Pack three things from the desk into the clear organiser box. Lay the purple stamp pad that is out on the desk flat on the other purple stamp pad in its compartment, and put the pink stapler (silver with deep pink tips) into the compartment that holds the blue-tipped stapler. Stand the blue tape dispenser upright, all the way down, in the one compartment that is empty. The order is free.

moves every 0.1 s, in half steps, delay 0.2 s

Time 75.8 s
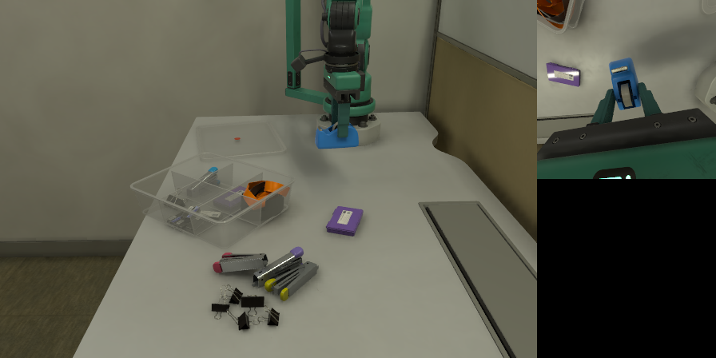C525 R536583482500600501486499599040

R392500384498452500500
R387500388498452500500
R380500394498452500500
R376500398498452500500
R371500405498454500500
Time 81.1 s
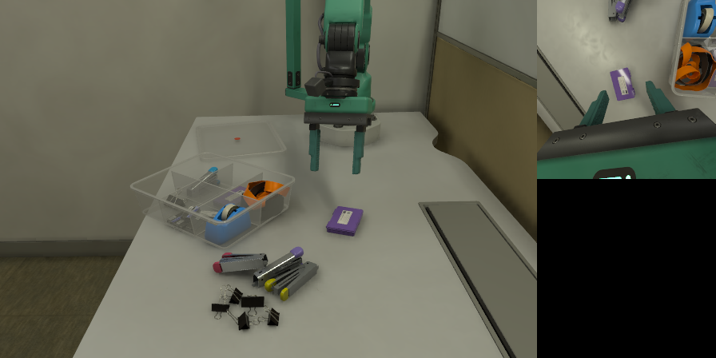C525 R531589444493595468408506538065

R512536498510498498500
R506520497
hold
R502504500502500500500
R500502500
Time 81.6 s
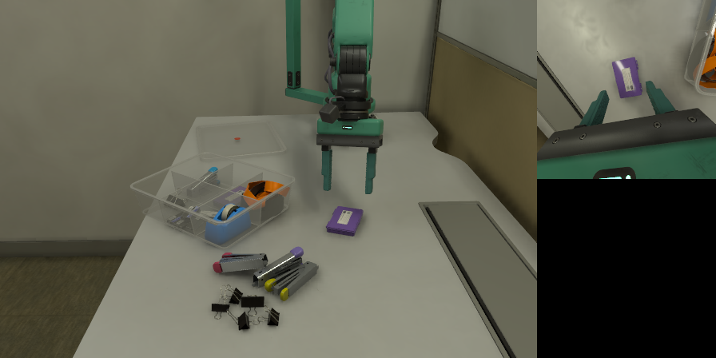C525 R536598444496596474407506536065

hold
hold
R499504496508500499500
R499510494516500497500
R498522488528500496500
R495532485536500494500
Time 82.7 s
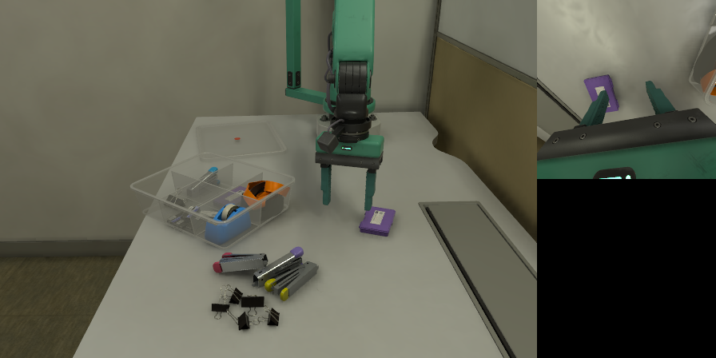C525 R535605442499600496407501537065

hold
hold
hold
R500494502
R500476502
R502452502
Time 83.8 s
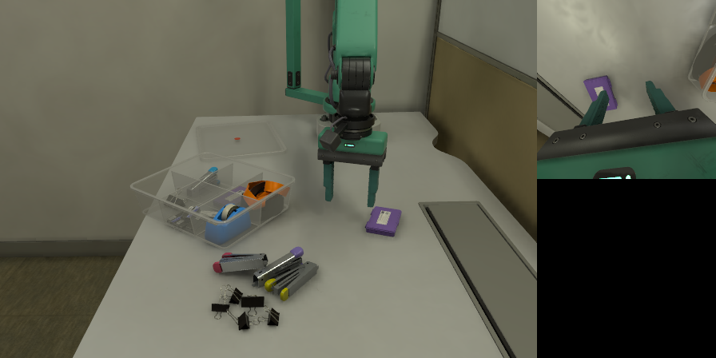C525 R537600441500600497407501537065

R577494510467500499500
R558498509475502498500
R537500506486502498500
R523500502492500499500
hold
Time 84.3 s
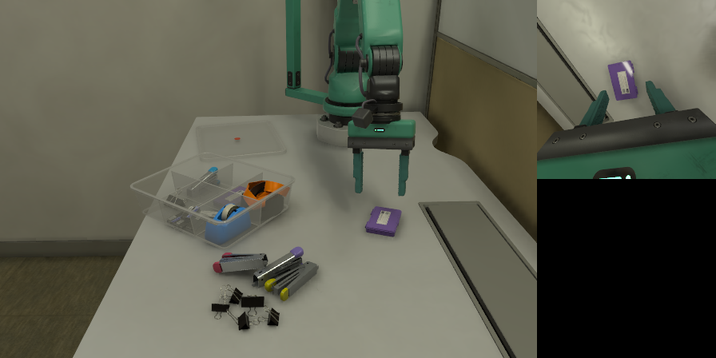C525 R551598442499597477407508537065

hold
hold
hold
R500506498506500499500
R499512494514502500500
R500522488528502500500
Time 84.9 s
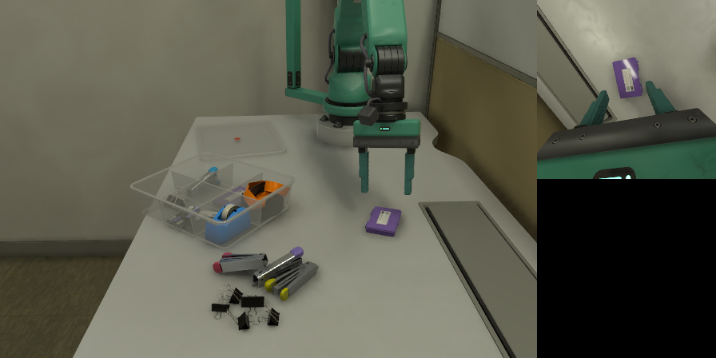C525 R553598443500597474407509537065

R499532484536502500500
R499544484536502500500
R498550486530500499500
R499550492520500499500
R499546496
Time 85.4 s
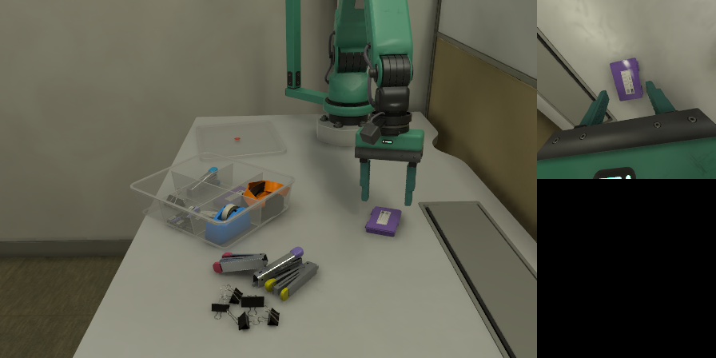C525 R553603440500600491408503539065

hold
R500518498
R500506498
R500502500500500500500
hold
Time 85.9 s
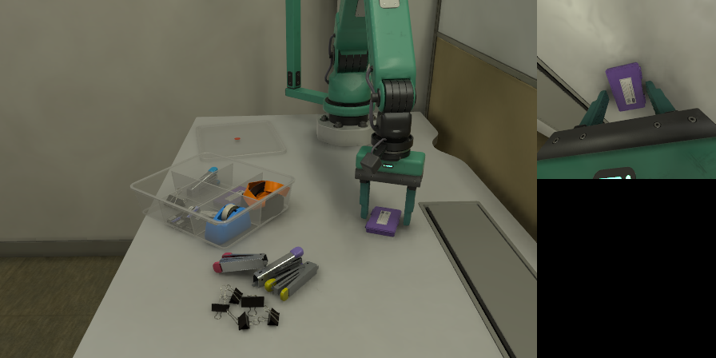C525 R553611439500600500408500539065

hold
R500500500500500500483
hold
hold
R500500500500500500497
R500490500
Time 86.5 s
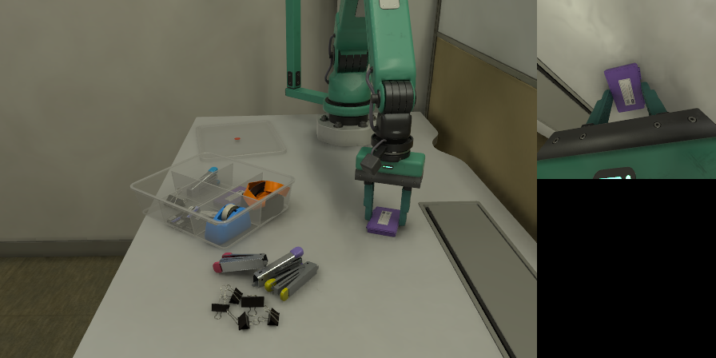C525 R553611439500600500408500539050

R500472500
R498440500
R492408499
R470390503500504500500
R440390506500508500500
R403412512500512500500
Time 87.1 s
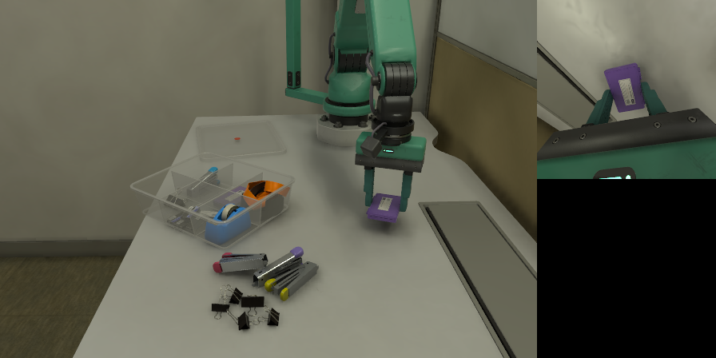C525 R552601439500600500408500539050

R369442519500514500500
R349470528500516500500
R338488538500518500500
R338496550500518500500
R339500560500518500500
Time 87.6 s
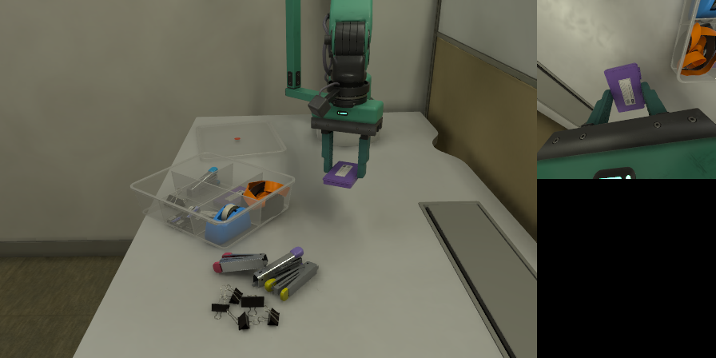C525 R531587443500600500412500547050

R343500570500518500500
R346500577500520500500
R355502582500520500500
R368504586500518500500
R394512574500514500500
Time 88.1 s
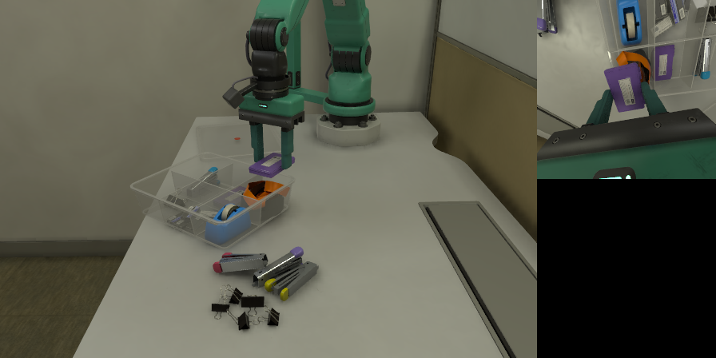C525 R499587455500600500418500558050

R428520554
R458524531500506500500
R480520515
R493512507
hold
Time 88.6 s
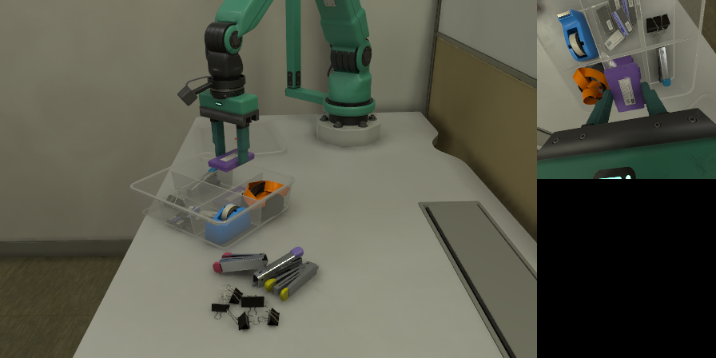C525 R482590467500600500423500564050

hold
hold
R498514498
R498530498
R498550498
R500562500
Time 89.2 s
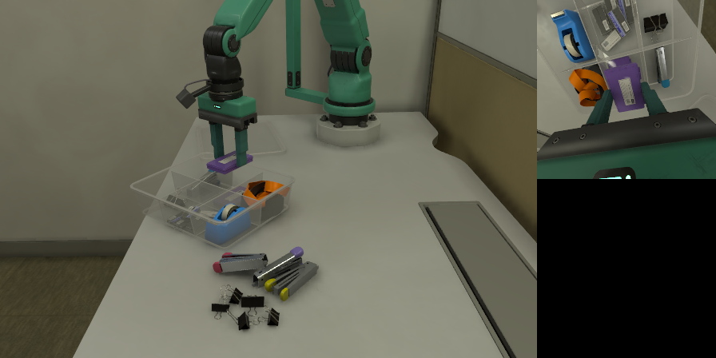C525 R481591468500600500423500564050

R500562500
R500554500
R500540500
R500530500
hold
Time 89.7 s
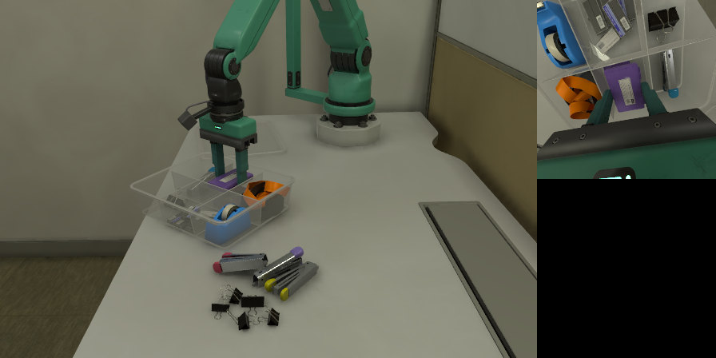C525 R481602467500600500423500564050

hold
hold
hold
R500502502500500500510
R500500500500500500503
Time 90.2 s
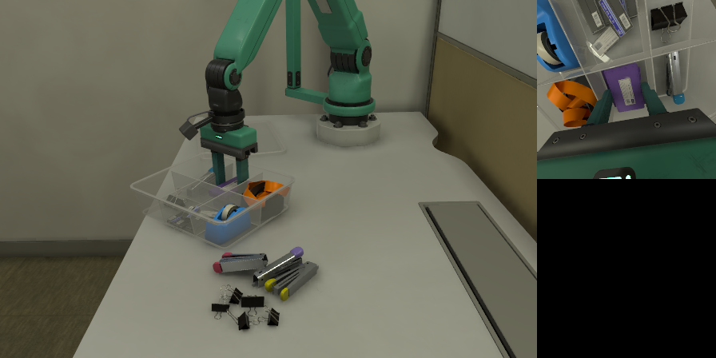C525 R481605467500600500423500564050

hold
R502500500
hold
hold
R500500500
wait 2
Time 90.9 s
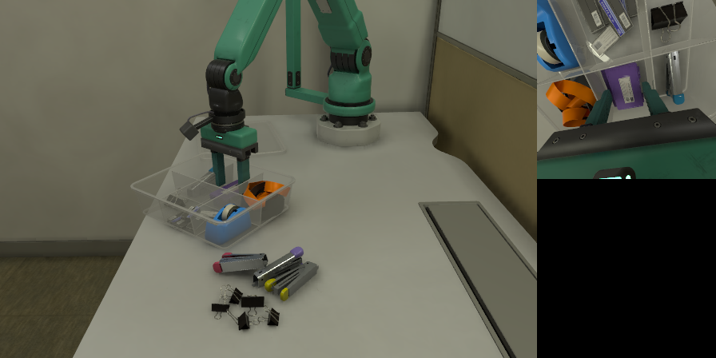C525 R481606468500600500423500564053

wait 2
R500482500
R500462500
R500432500
R500412498500500500494
R500402490498506500500
R500406478496516503500
R504428451489538506500
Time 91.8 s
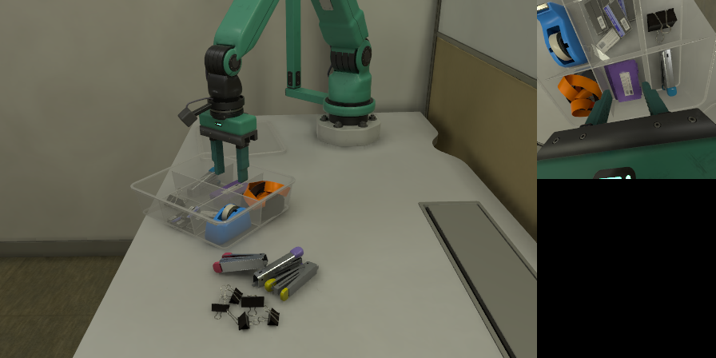C525 R481597468500600500423500564053

R508456424481558509500
R513480395473580508500
R521496375464592506500
R528502362458600501500
R536504359453602495500
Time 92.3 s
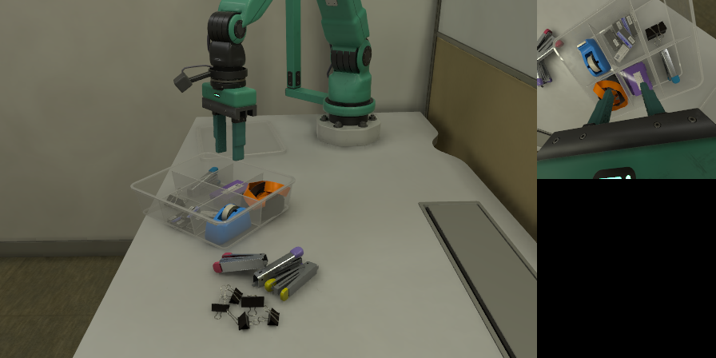C525 R482584457494600492443503582047

R541512354449600488500
R545522351448596482500
R540542360452582479500
R531558378459564482500
R518562410471540486500
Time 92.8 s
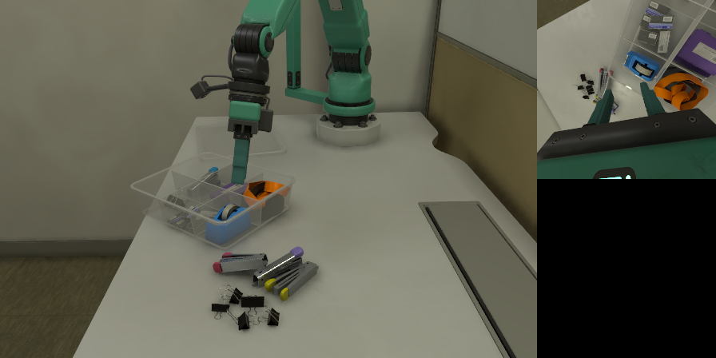C525 R488585430484594470508531595047

R507554440483522493500
R501536467
R499522484
R499510492
hold
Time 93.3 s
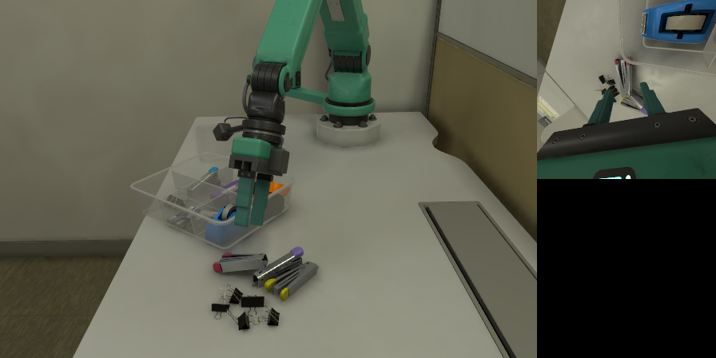C525 R492595412481589458537546581047

hold
hold
R499504496506500497500
R497508492511500494500
R494518485523500490500
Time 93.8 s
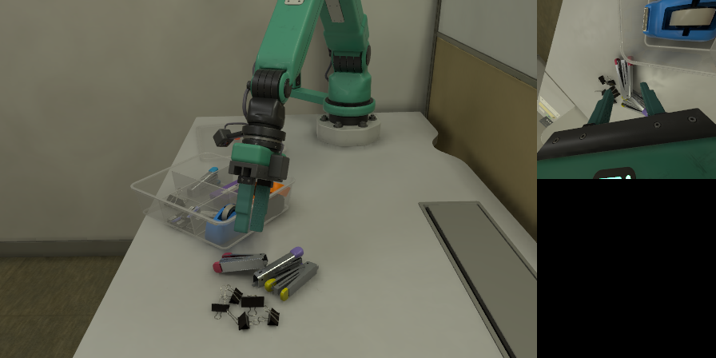C525 R491597411481588457538547580047

R493526481530500487500
R490538477530500487500
R493546479527500490500
R493550481517500493500
R494546485
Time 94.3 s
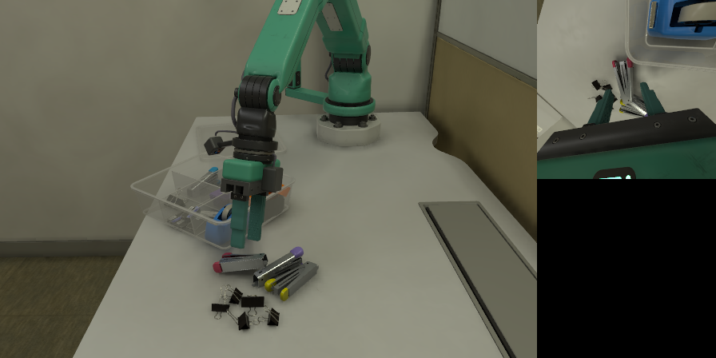C525 R490601408488595472540531586047

R496532490
hold
hold
hold
hold
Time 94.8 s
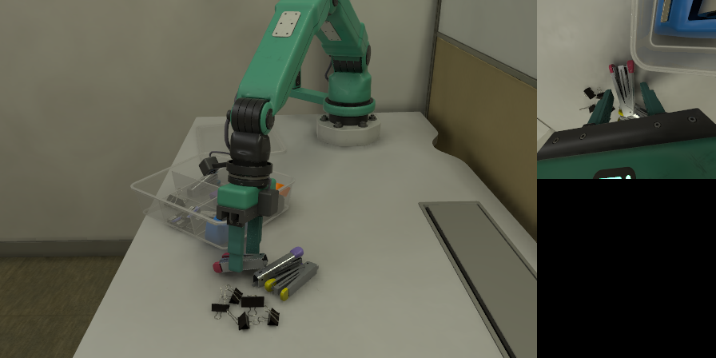C525 R489608405490597477541525588047

R500500500500500500477
hold
hold
R500500500500500500497
hold
hold
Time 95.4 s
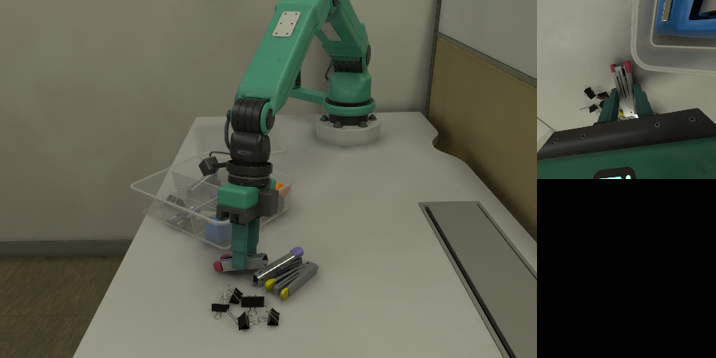C525 R489608405490597477541525588025

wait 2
R500484500
R500462500
R500428500
R498402502500498500500
R488386516502492502500
R477382534505484503500
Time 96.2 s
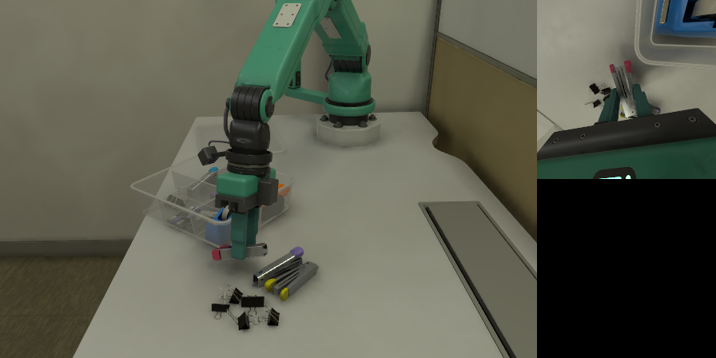C525 R489602405490597477541525588025

R460404565509468507500
R444430594514454510500
R434464622518442511500
R431484639520434509500
R435498648522428509500
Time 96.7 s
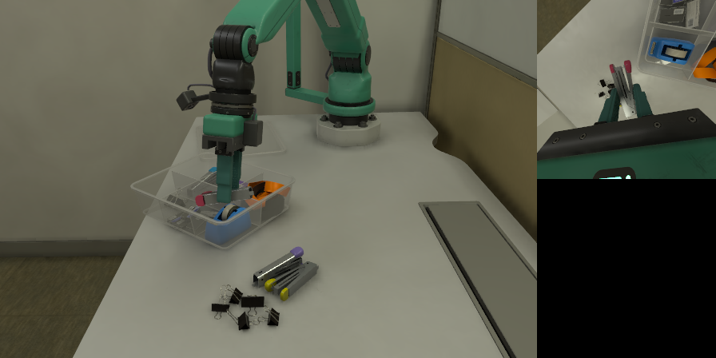C525 R483583416490597480523522595025

R438502654521426507500
R446504658521424505500
R453504661521422503500
R463506662518420499500
R471506663518420497500
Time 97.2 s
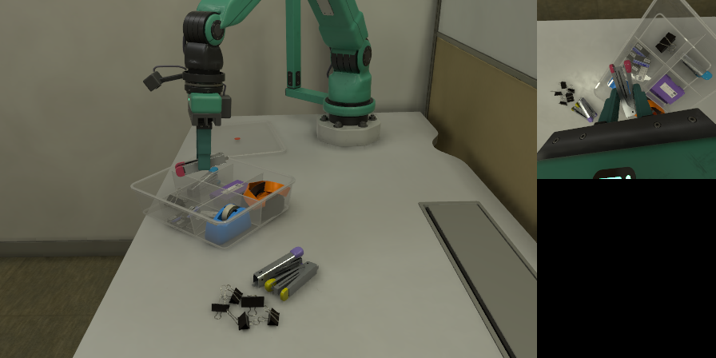C525 R471582445492599489475508596025

R480508653515422495500
R488512638513430494500
R494520600509448494500
R498526563506468497500
R499522531502484498500
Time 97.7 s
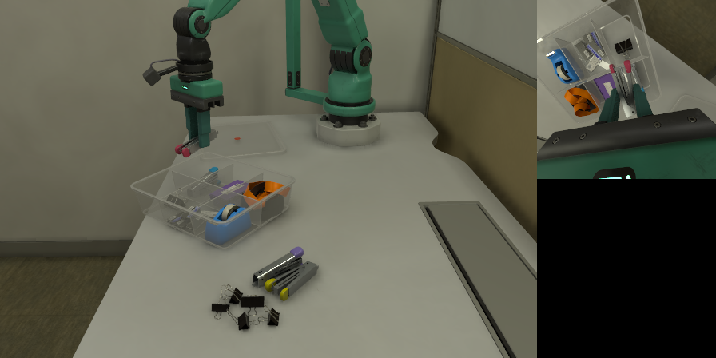C525 R466584475497600497430500571025

R500516514502492500500
hold
hold
hold
hold
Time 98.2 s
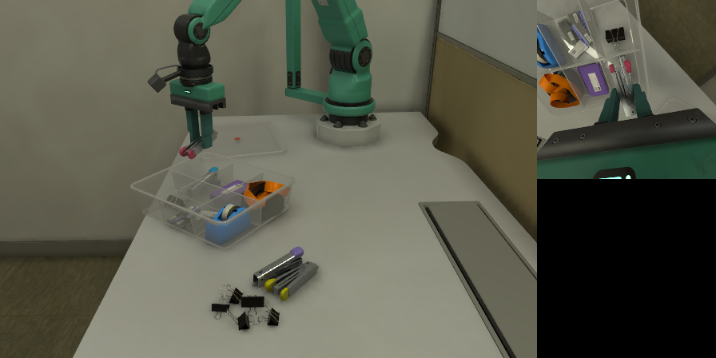C525 R466587481499600499422500563025

R502514498502498498500
R503530495502494498500
R503554495
R503566495
R502570498
R502562500
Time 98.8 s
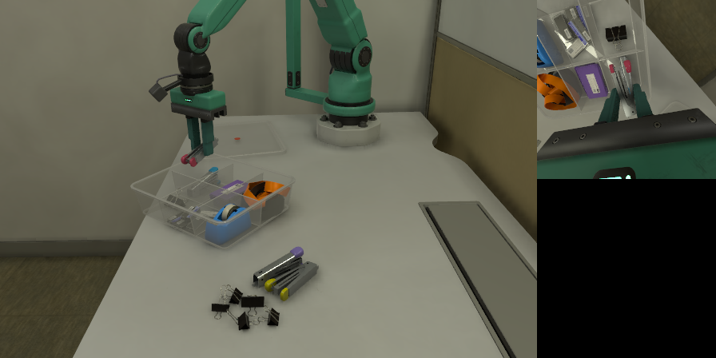C525 R466592481500600500421500561025

R500548500
R500532500500500500500
R500518500
R500508500
hold
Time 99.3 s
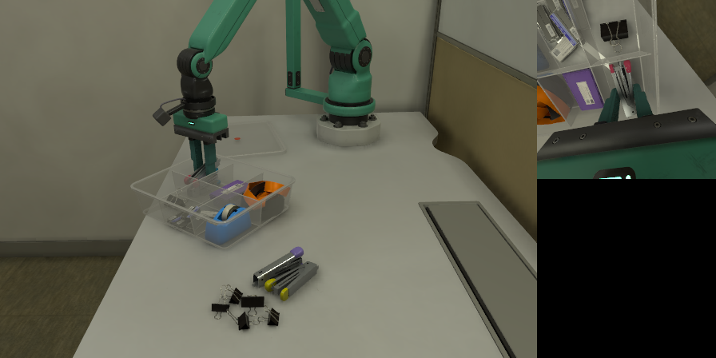C525 R466603481500600500421500561025

hold
hold
R500500500500500500508
hold
hold
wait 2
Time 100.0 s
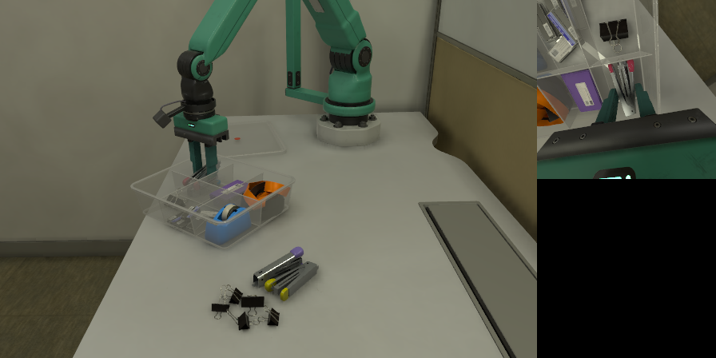C525 R466604481500600500421500561033

hold
R500484500
R500466500
R500438500
R500418500
R505406505498500502500
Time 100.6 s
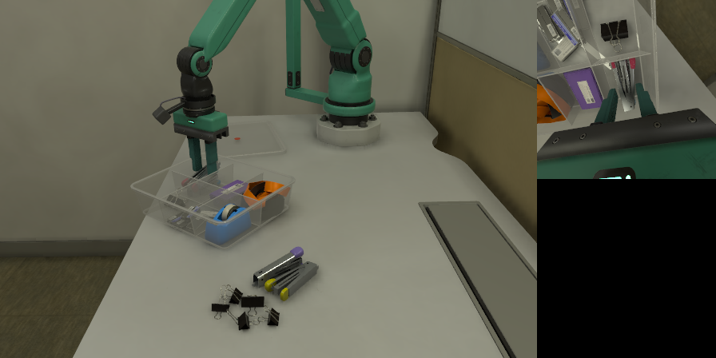C525 R466601481500600500421500561033

R514404512493500507500
R528416524486500514500
R540430534481500521500
R547442543476500528500
R552452546474500530500
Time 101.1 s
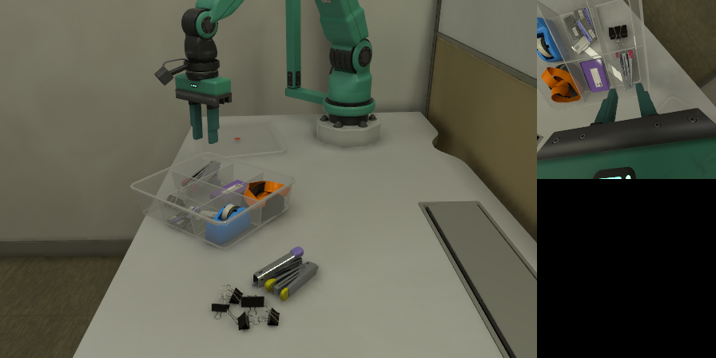C525 R469583483495600495421499561033

R552458544474500528500
R547464541478500526500
R535472531483500521500
R526482522488500514500
R514490512
